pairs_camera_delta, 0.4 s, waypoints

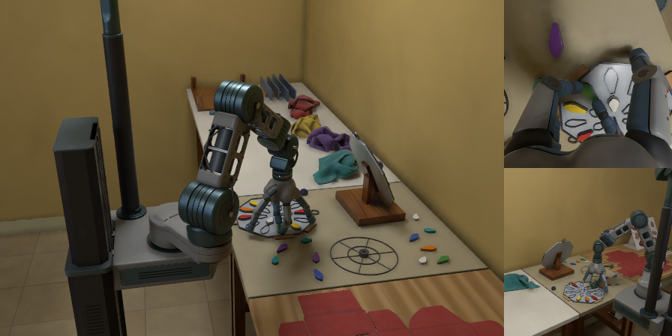R 90 172 1677, 0 91 42, -26 -40 88, 29, tips 0 -24 156, 98 0 155, 0 24 156, -98 0 156. Base. Camera 884, 0 -91 -42

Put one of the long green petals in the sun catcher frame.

position x=+0 y=-13 z=-13 rotation rx=+0.0 ry=+0.5 rz=+0.2 grip=+11 thumb thumb_x=+0 thumb_y=-5 thumb_z=+2 index index_x=+24 index_y=+0 index_z=-16 middle middle_x=+0 middle_y=+6 middle_z=+2 ring ring_x=-26 ring_y=+0 ring_z=-17 | base forward=+0 left=+0 turn_left=+0.0
